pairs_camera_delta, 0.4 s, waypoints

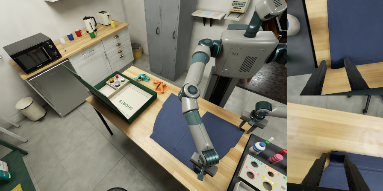R 337 463 828, 11 66 74, -75 -44 50, 45. L 720 248 966, 11 67 74, -74 -44 50, 45. Base. Camera 978, -11 -67 -74

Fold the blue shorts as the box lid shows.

R: position x=+1 y=+7 z=+6 rotation rx=-0.3 ry=-0.1 rz=+0.1 | L: position x=+1 y=+6 z=+8 rotation rx=-0.1 ry=-0.1 rz=+0.1 | base forward=+0 left=+0 turn_left=+0.0
